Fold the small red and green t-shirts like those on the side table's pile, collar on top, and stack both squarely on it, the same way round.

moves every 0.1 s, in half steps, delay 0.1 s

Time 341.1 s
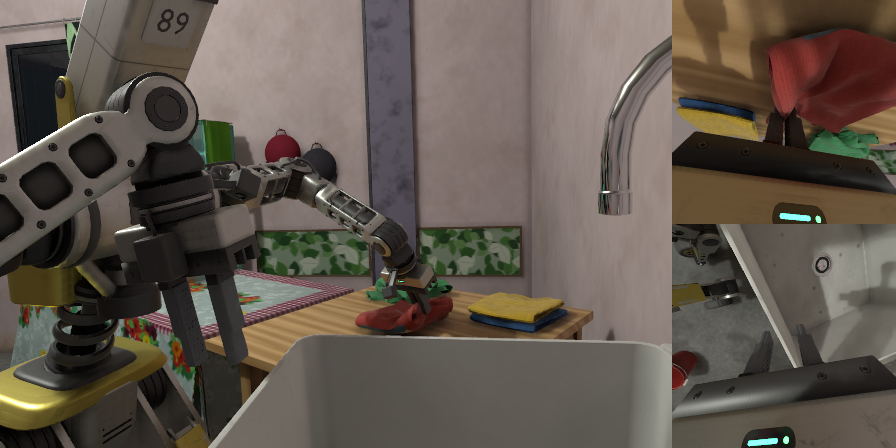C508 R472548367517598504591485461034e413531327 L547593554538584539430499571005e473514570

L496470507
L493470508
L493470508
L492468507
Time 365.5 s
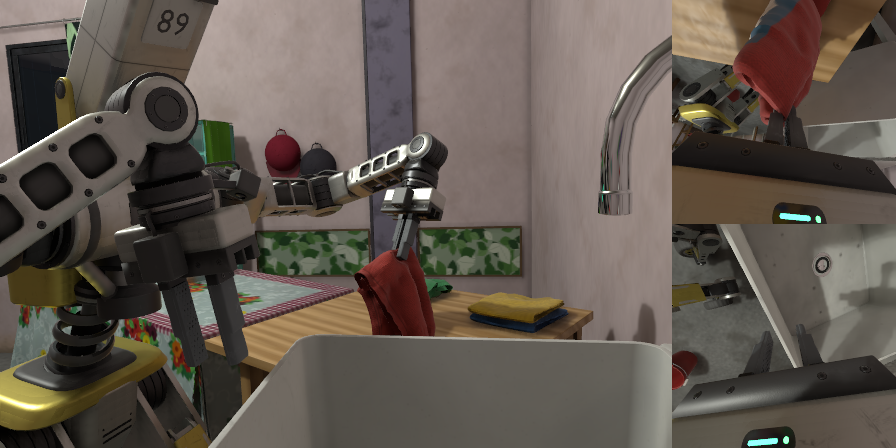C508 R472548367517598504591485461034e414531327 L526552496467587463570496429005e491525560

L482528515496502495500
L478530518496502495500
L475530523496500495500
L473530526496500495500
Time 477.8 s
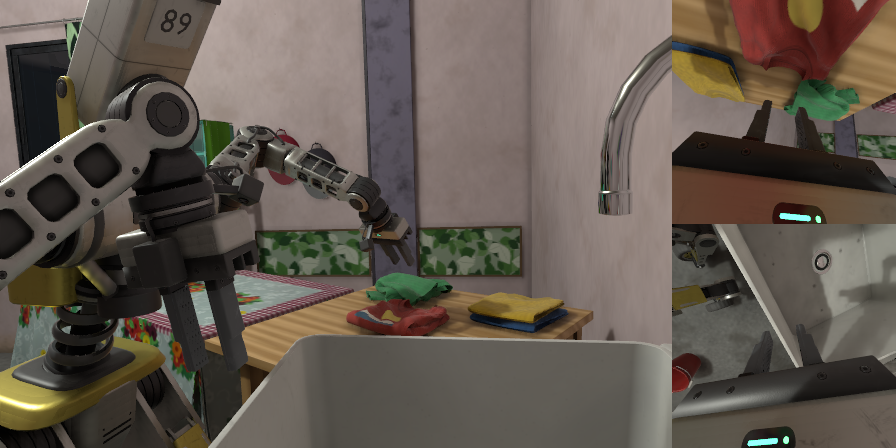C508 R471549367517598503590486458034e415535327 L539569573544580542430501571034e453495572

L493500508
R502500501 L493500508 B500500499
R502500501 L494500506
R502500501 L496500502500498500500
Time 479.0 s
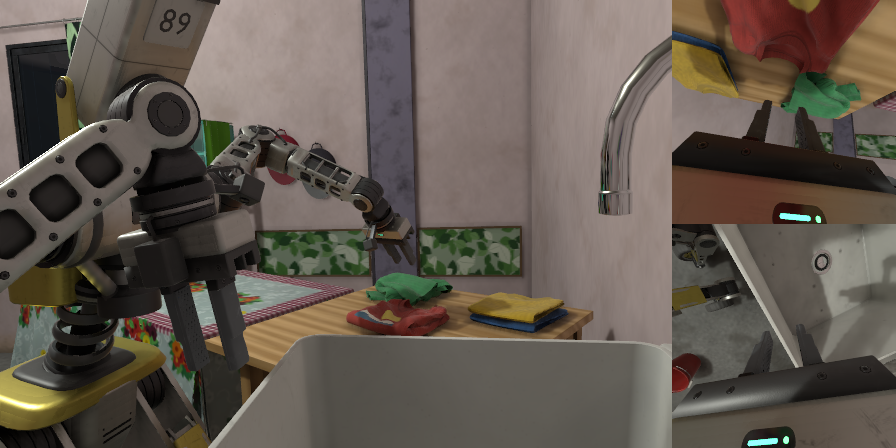C508 R472549367517598503590486458034e416535328 L543570582543579543429501570034e455496572

L533508556
L533508556
L534508557504498498500
L534508557
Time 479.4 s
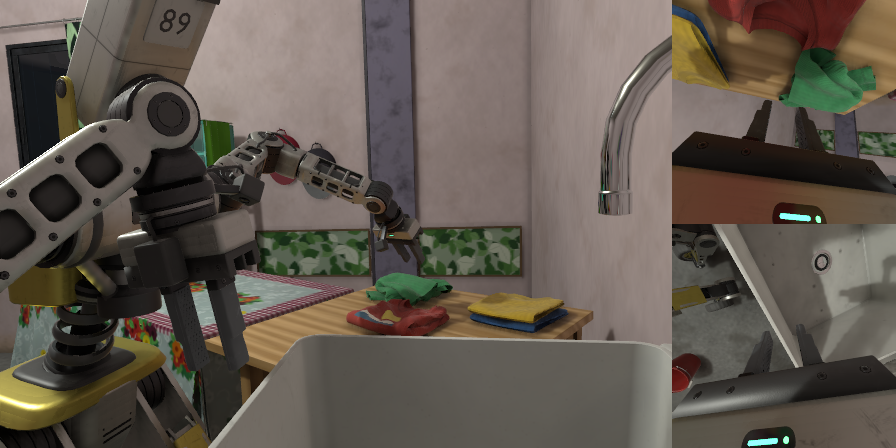C508 R472549367517598503590486458034e416535328 L549572593544578544428501570034e458499572

L533508556
L533506556504500498500
L534508557
L534508557
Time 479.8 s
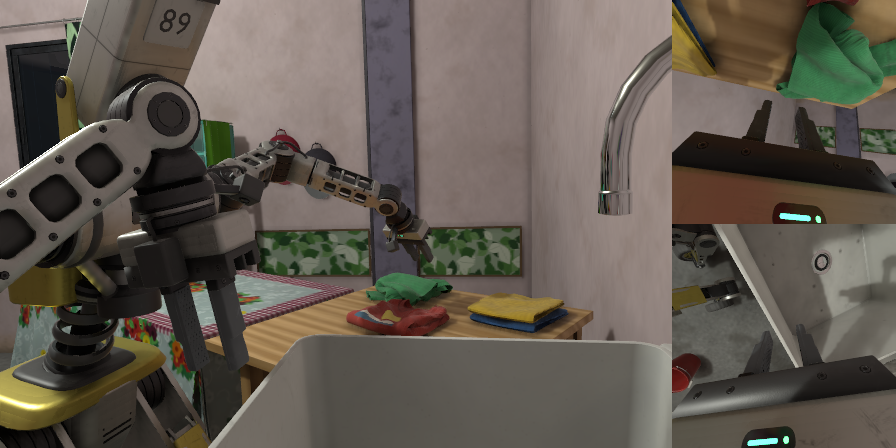C508 R472549367517598503590486458034e416535328 L556573605545576546428500569034e464505572

L533508556502500497500
L531506550
L519504532503500499500
hold
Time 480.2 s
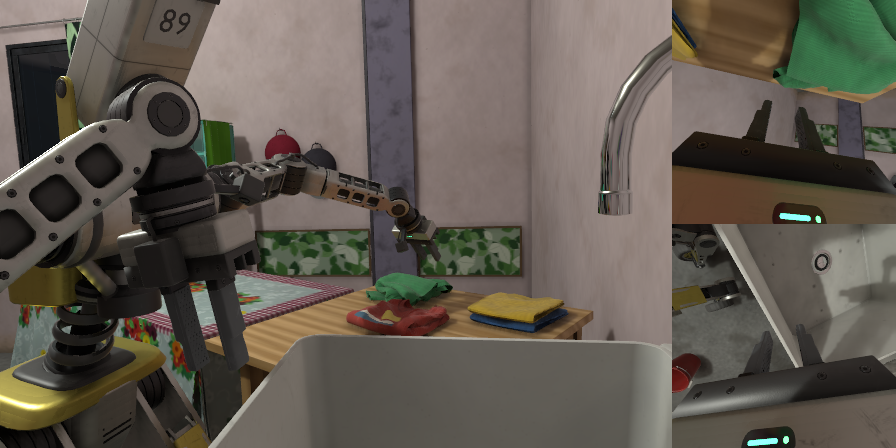C508 R472549367517598503590486458034e416535328 L563575616546576547428501569034e471512571

hold
hold
L500516500503498506500
L499532497505498515500
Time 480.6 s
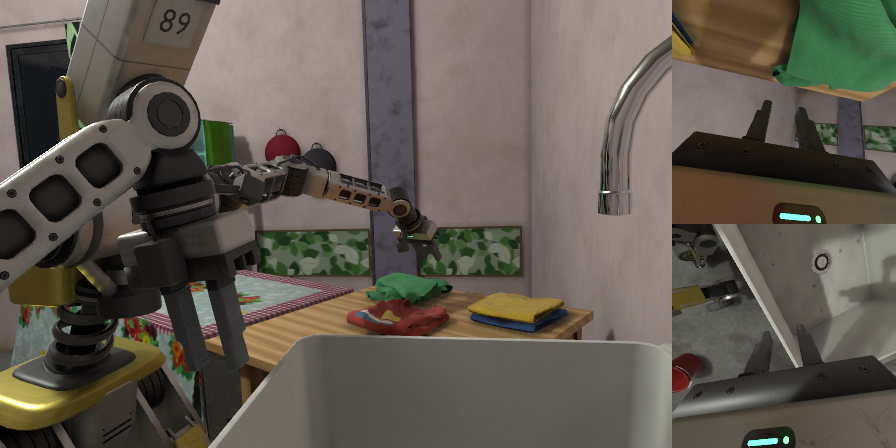C508 R472549367517598503590486458034e416535328 L563575617545575548428499569034e472514571

L500540496508500518500
L499536497508500518503
L498532496506500517500
L499530497506498517500
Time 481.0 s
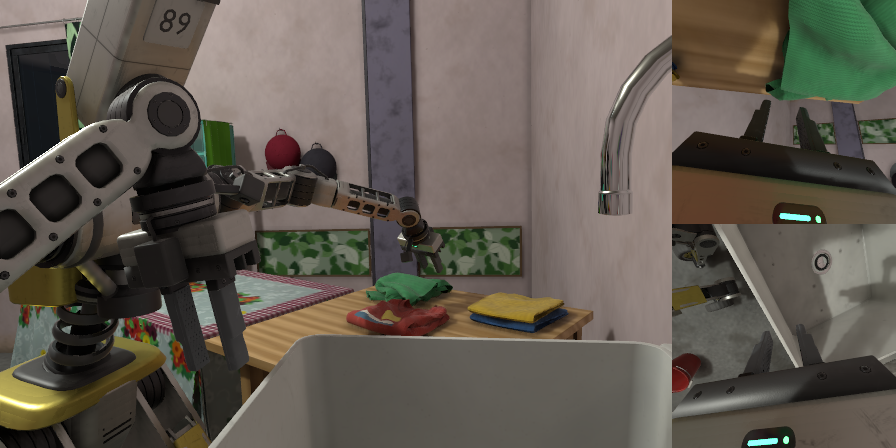C508 R472549367517598503590486458034e416535328 L563583616535578552429486569037e477520569

L499526497506498513500
L499526497504500509500
L497524501503500506500
L497522501503500506500
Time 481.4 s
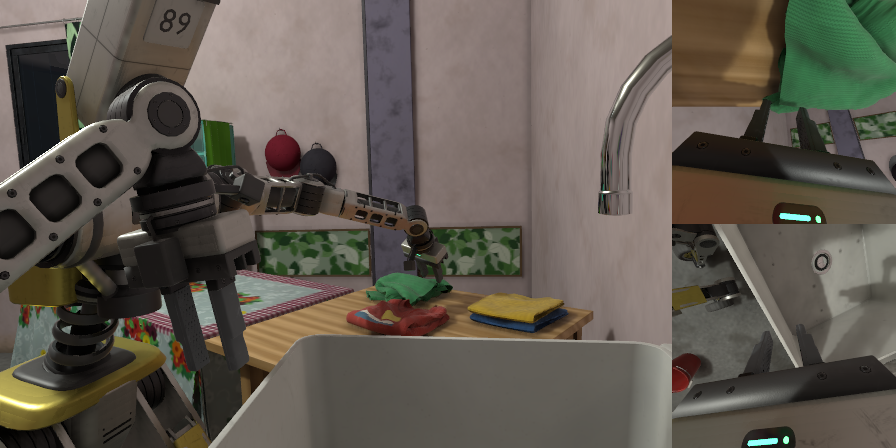C508 R472549367517598503590486458034e416535328 L563589616528579555430477568037e481525566

L498520499503498506500
L498518499503498506500
L500518500501500505500
L499514502501500505500
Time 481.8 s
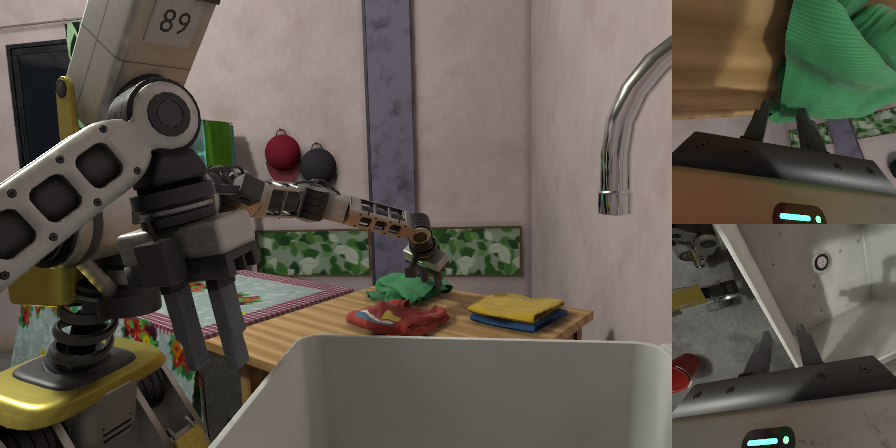C508 R472549367517598503590486458034e416535328 L563593615523579557430473566037e484528564

L500508500
hold
hold
hold
L499504502506500506500
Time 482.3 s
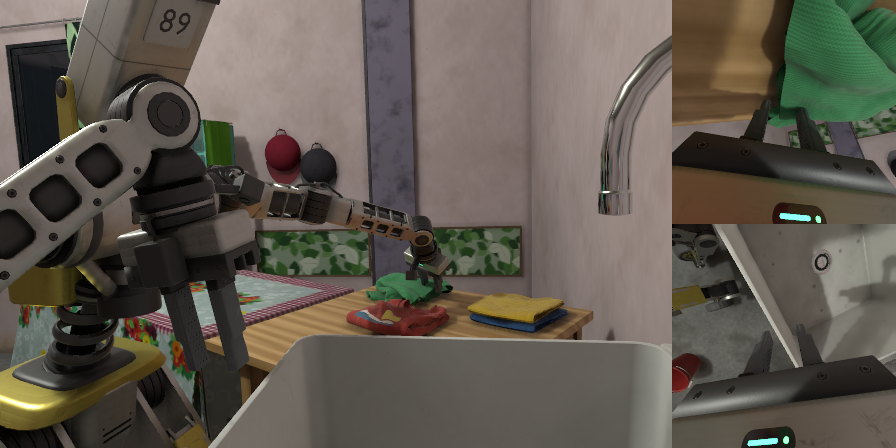C508 R472549367517598503590486458034e416535328 L563595616522579557431471566037e485530563

L501508503511500513500
L502508501514500515500
L501504503514500512492
L498500503509500508500
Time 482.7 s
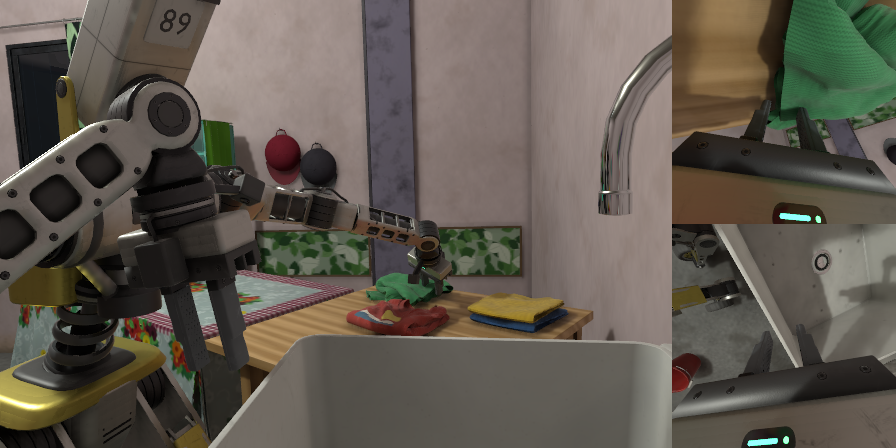C508 R472549367517598503590486458034e416535328 L563596616515576564434460563036e488533560

L495500504502500504493
L494498506
L494496506500500500493
L494496506
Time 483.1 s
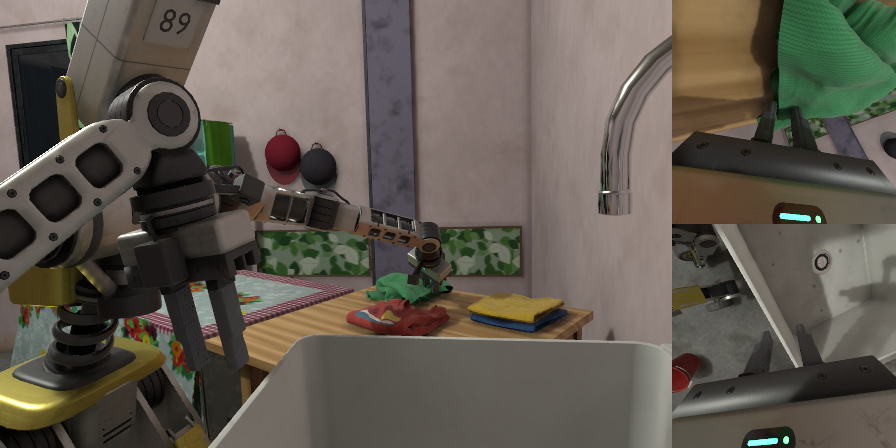C508 R472549367517598503590486458034e416535328 L562596617513574565435457562015e489534559

L494496506500500500493
L494496506500500500493
L493496505500500500495
hold
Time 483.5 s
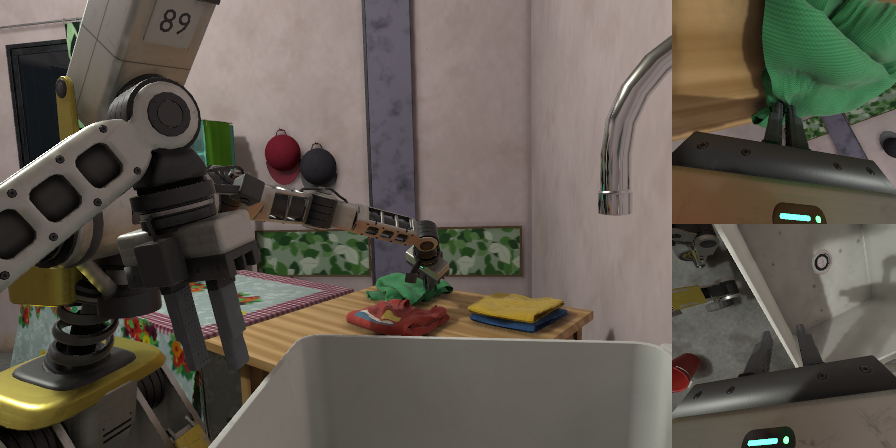C508 R472549367517598503590486458034e416535328 L561595618513574566435456562003e488533560

hold
L500500500
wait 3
L500486504497500494500
L498470508495500488500
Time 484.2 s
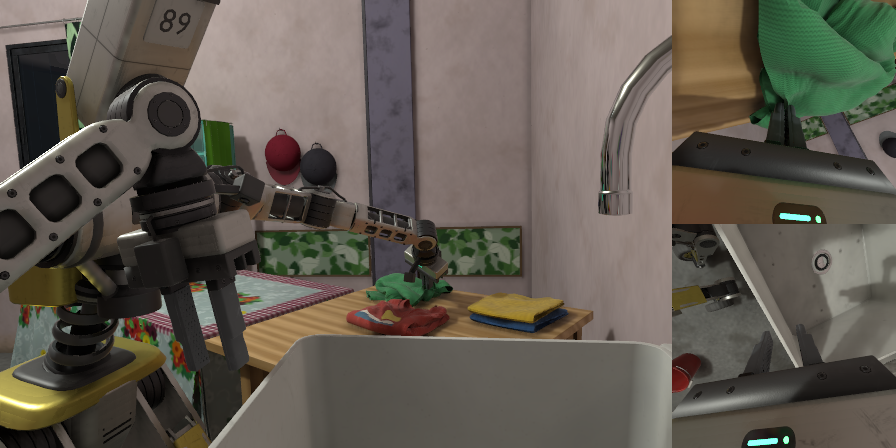C508 R472549367517598503590486458034e416535328 L560595619514574565435457563003e487532561

L495462509494502487500
L496460507494502487500
L496458507494502487500
L496456507494502487500
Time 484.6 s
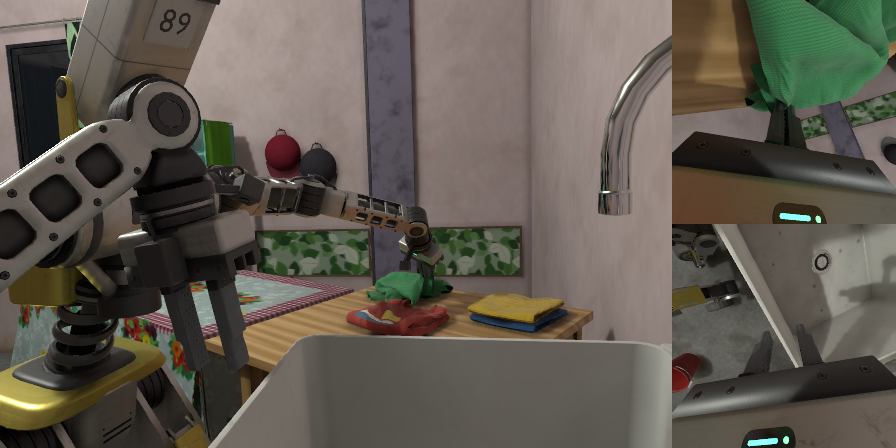C508 R472549367517598503590486458034e416535328 L559586620522575562432466565003e482526566

L496452507494502487500
L493450508496502486500
L492448507498502487500
L491444508498502487500
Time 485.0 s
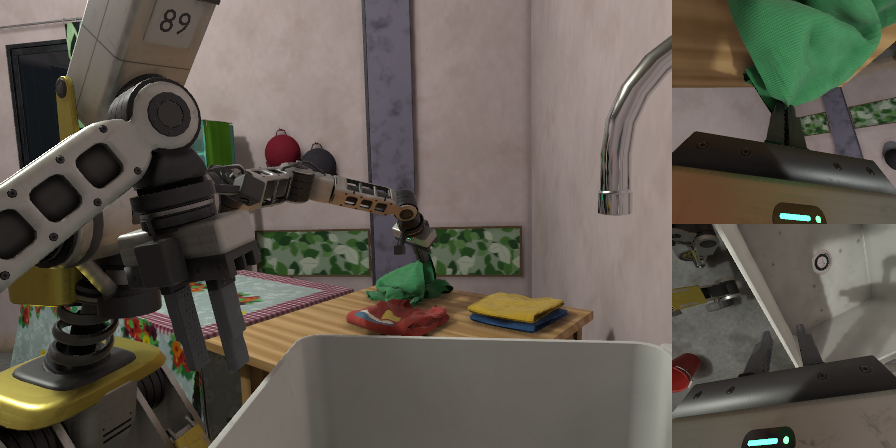C508 R472549367517598503590486458034e416535328 L558576622530575559430475567003e475517569

L491438508498502487500
L491434508498500487500e465468508
L489432507498500487500e465474508
L489430507500502488500
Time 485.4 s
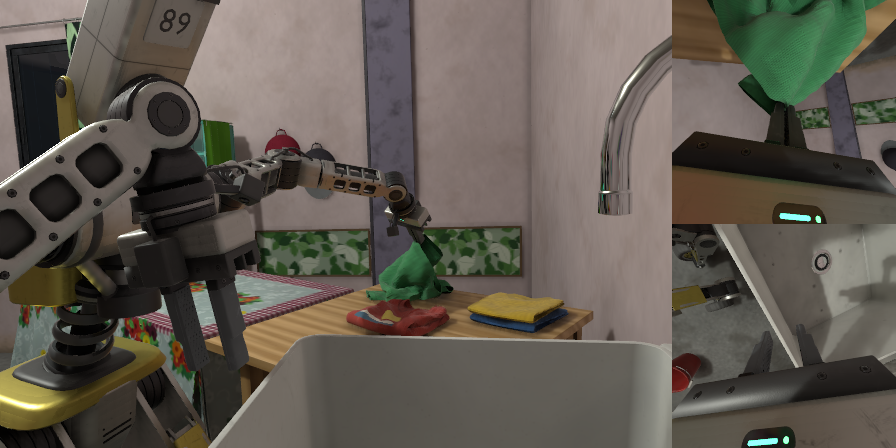C508 R472549367517598503590486458034e416535328 L556560624538572558428484568003e466508572

L486426508501502487500
L487422506501500487500
L488422505498500487500
L490422506498502487500
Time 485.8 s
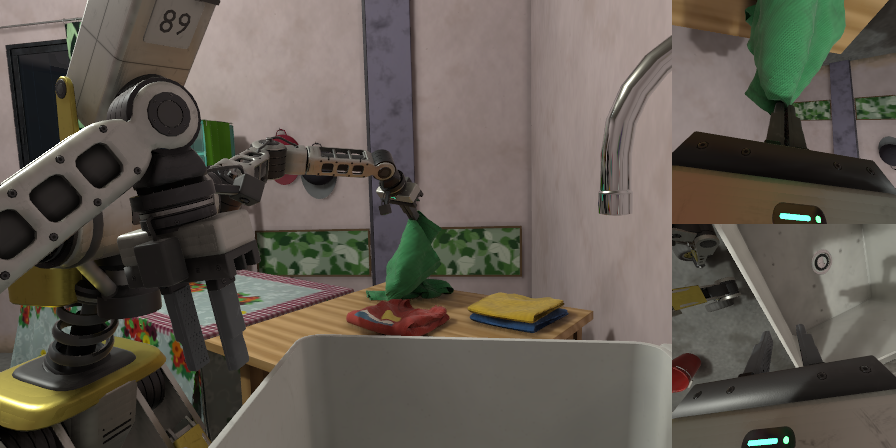C508 R472549367517598503590486458034e416535328 L553543625545568557427491568003e459502573

L490422506500502488500
L490422506501500487500
L492424502499500486500
L493426500500502488500
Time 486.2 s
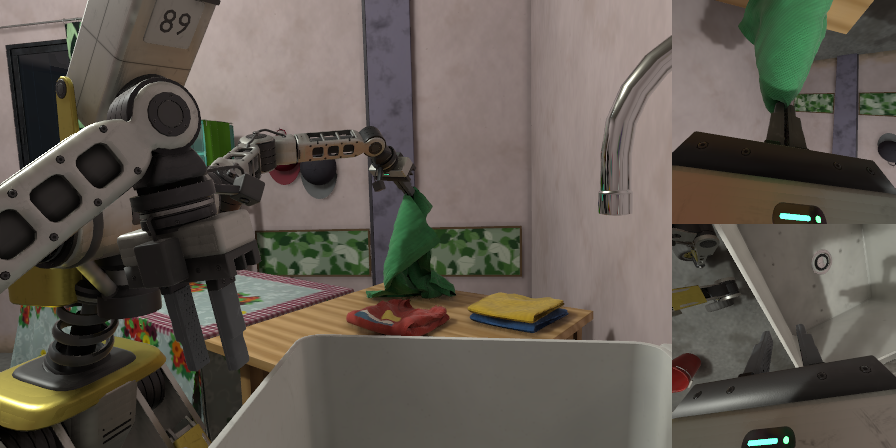C508 R472549367517598503590486458034e416535328 L551529626551564557427497569003e455499573

L494428499502502492500
L494430499504500493500
L494430499506500494500
L495430497505500496500
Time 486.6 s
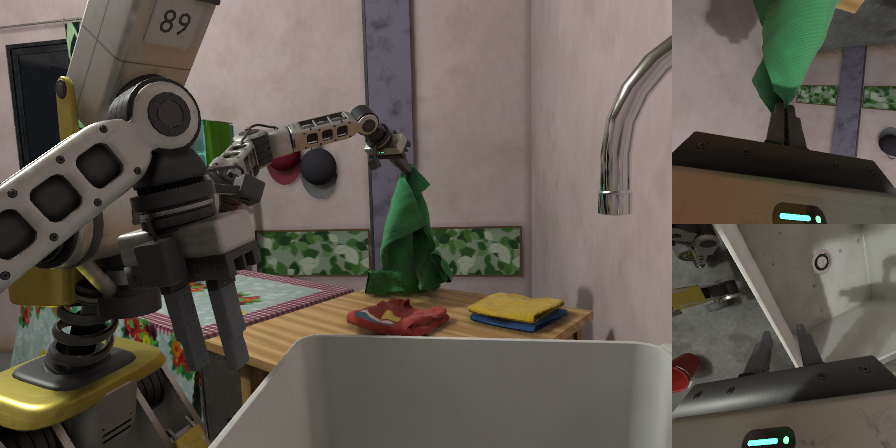C508 R472549367517598503590486458034e416535328 L549513626555560558428500569003e452497572

L496430495505500496500
L495432497505500496500
L493430496506500494500
L494430494506500494500
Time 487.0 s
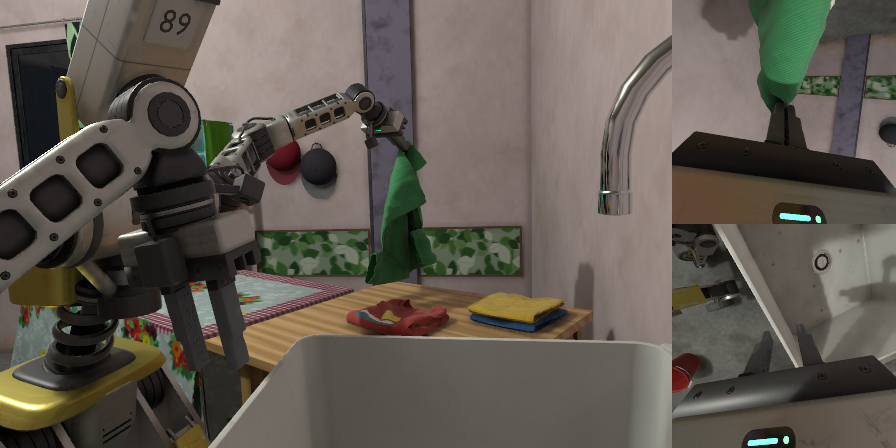C508 R472549367517598503590486458034e416535328 L548498625557556560428500569003e453494571

L491430495505500496500
L491432495505500496500
L494432494504500493500
L494432494504500493500
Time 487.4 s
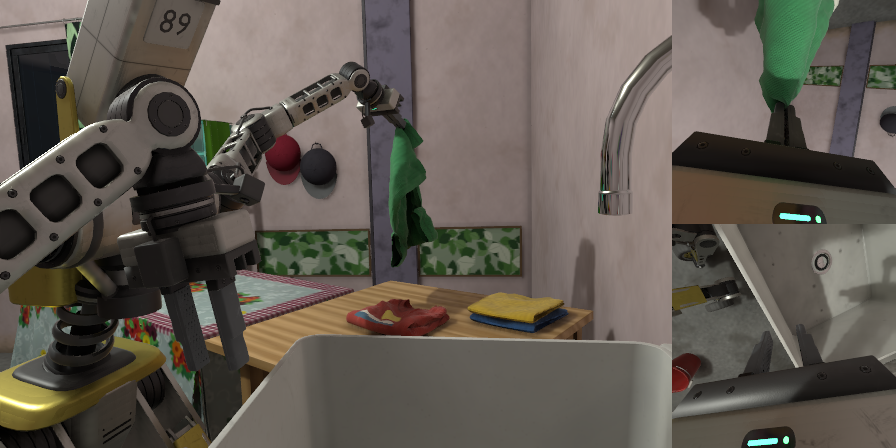C508 R472549367517598503590486458034e416535328 L546481624560551562428500569003e454488568

L492432493505500496500
L492432493505500496500
L493432492506500494500
L493436492506500494500e503466479
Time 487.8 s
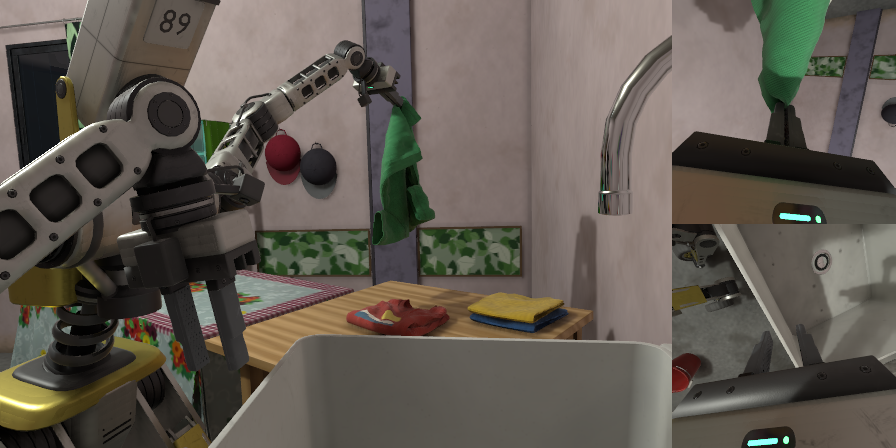C508 R472549367517598503590486458034e416535328 L545468623561548563428500569003e456483566

L496460495
hold
hold
hold
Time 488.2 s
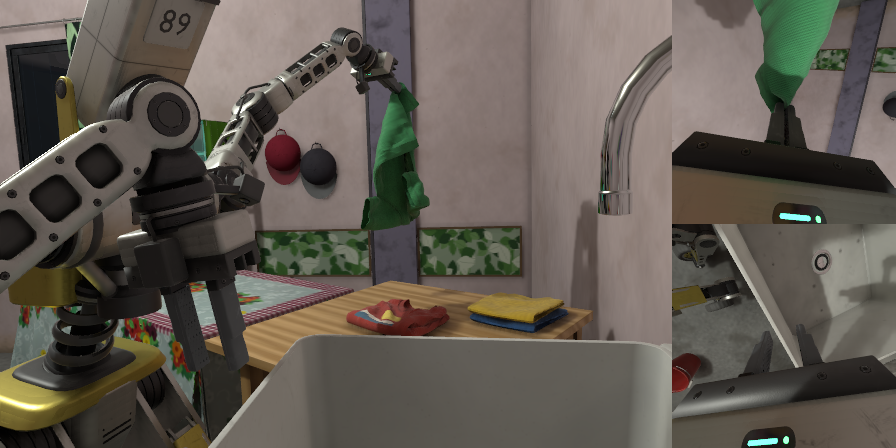C508 R472549367517598503590486458034e416535328 L544461622562545564428500569003e456478563

hold
hold
hold
hold
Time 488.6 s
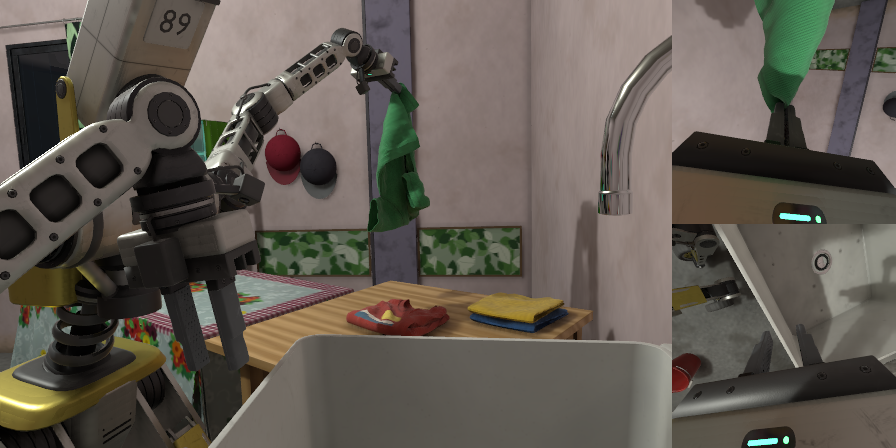C508 R472549367517598503590486458034e416535328 L544461622562545564428500569003e456478563

hold
hold
hold
hold
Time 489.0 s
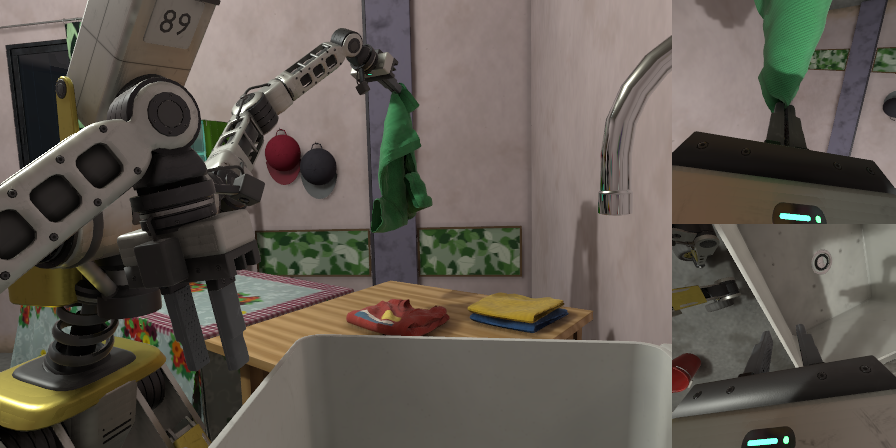C508 R472549367517598503590486458034e416535328 L544461622562545564428500569003e456478563

hold
hold
hold
hold
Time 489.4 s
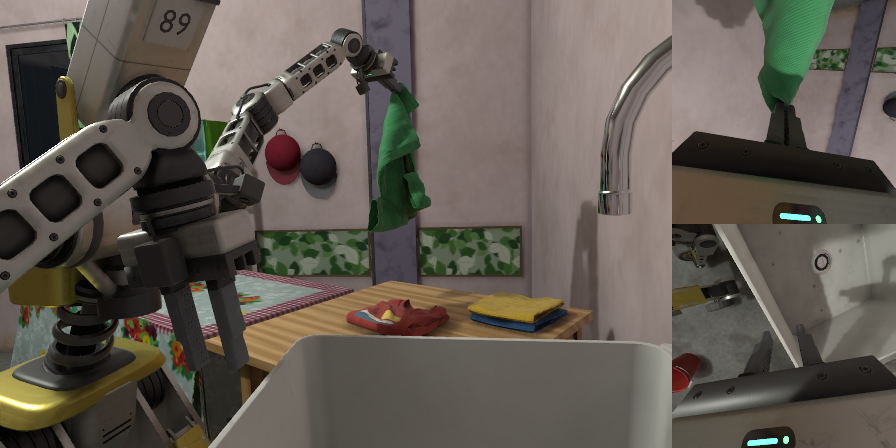C508 R472549367517598503590486458034e416535328 L544461622562545564428500569003e456478563

hold
hold
hold
hold
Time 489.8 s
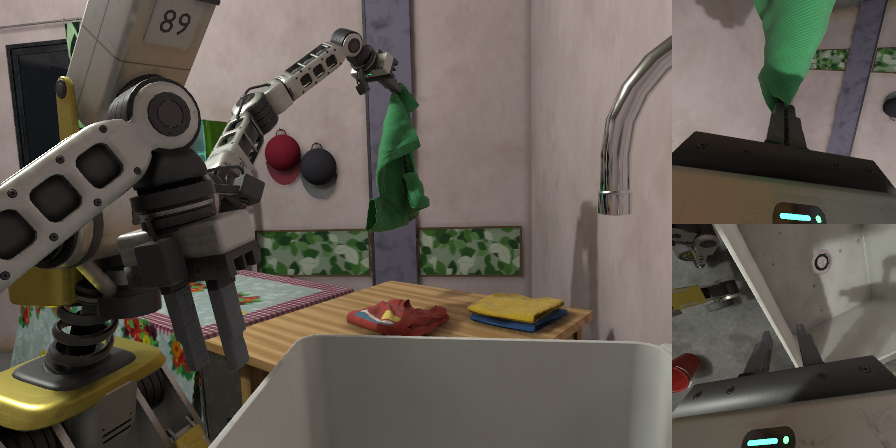C508 R472549367517598503590486458034e416535328 L544461622562545564428500569003e456478563

hold
hold
hold
hold
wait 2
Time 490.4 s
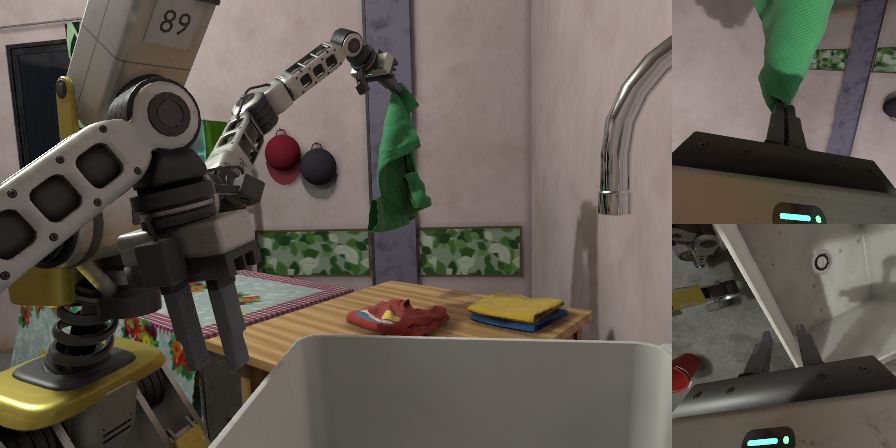C508 R472549367517598503590486458034e416535328 L544461622562545564428500569003e456478563

hold
hold
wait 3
L483514477501510505500
L469528454503518511500
